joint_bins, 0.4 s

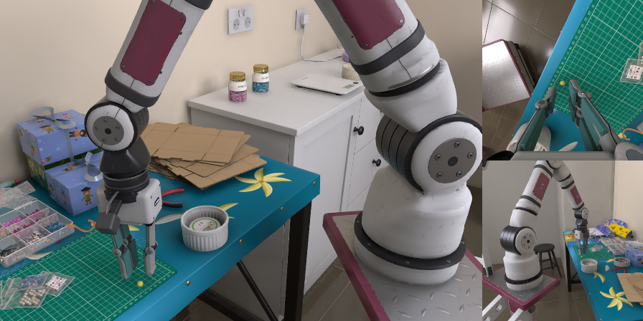R joints -2 30 -8 120 7 31 96, 765 -35 44, -1 0 -100, 96 -29 -1, 22. Torso joints 291. Camera 665 508 491, -11 -89 -44, -99 12 0

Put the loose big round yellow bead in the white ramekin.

129 137 130 129 131 118 126 47 128
